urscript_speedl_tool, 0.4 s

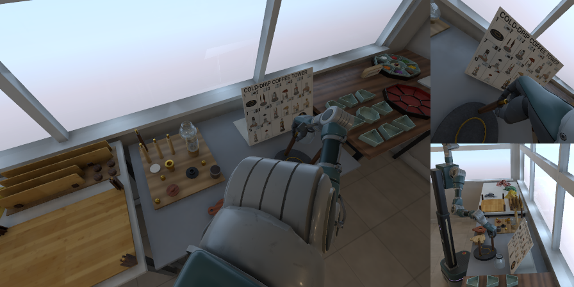R 348 637 520, 0 100 -2, -25 2 97, 6, tips 14 32 125, 17 60 126, 7 45 70, -10 41 62, -22 41 55. Base. Head -61 53. Camera 804, 0 80 60, 100 0 0

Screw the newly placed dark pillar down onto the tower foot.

speedl(in_tool([0.000, 0.000, 0.000, 0.00, 0.00, 0.00]), a=5)
rq_move(223)
set_thumb([-0.008, -0.051, 0.010])
set_index([-0.010, 0.052, 0.014])
set_middle([0.000, 0.000, 0.000])
set_ring([0.000, 0.000, 0.000])
set_little([0.000, 0.000, 0.000])
set_base([0.000, 0.000, 0.000])
set_head([0.00, 0.00])
